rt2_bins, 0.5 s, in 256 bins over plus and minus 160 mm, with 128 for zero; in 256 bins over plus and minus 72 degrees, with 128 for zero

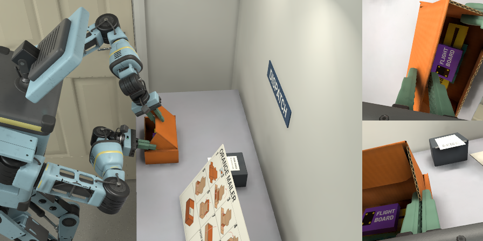R 489 41 946, 96 1 -27, 2 -100 2, 2. L 516 136 998, 48 -1 -88, -88 2 -48, 18. Base. Camera 502 -1256 2200, 6 75 -65, 100 -7 0

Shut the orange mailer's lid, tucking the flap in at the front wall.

0 128 128 127 129 127 128 200 128 129 128 128 128 128 215 128 128 128
